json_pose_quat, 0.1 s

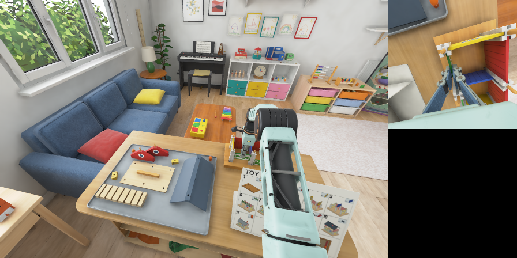R 677 6 102, -1 0 -100, 100 3 -1, 5. Base. Camera 3 154 810, 75 17 -63, 22 -98 0
{"arm": {"position": [0.677, 0.006, 0.102], "rotation": [0.002, -0.698, -0.716, 0.003], "gripper": 0.005}, "base": [0.000, 0.000, 0.000]}

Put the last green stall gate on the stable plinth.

{"arm": {"position": [0.676, 0.006, 0.083], "rotation": [0.001, -0.698, -0.716, 0.002], "gripper": 0.000}}
